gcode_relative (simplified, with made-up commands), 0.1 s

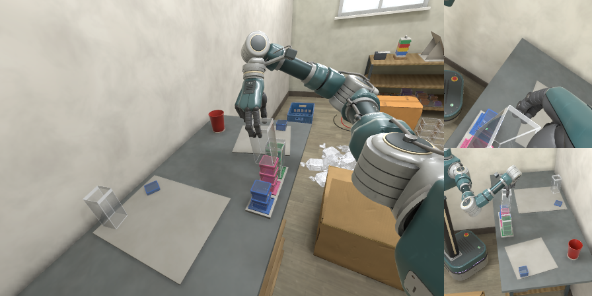R 204 -470 274, -16 -1 -99, 55 83 -10, 57, tips 16 11 124, 24 83 125, 6 83 125, -11 43 56, -22 42 51. Base. Camera 339 59 577, -2 -83 -56, -99 11 -13

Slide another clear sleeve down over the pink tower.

G91 G1 X-1.5 Y0.0 Z-2.6 A0.0 B0.0 C0.0 S42.0
